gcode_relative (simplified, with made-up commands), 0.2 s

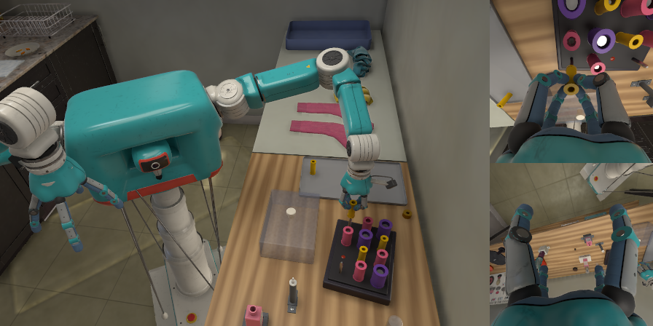R 468 -136 485, 0 0 -100, 0 100 0, 126, tips 0 -73 123, 72 0 123, 0 72 123, -72 0 123. L 392 517 158, -1 0 -100, 99 11 -1, 14, tips 0 13 122, 14 0 122, 0 -14 122, -14 0 122. Base. Camera 989 54 969, -73 19 -66, 31 95 -8

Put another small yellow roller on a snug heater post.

T2 G91 G1 X1.0 Y-0.3 Z-11.0 A0.0 B0.0 C0.0 S0.0
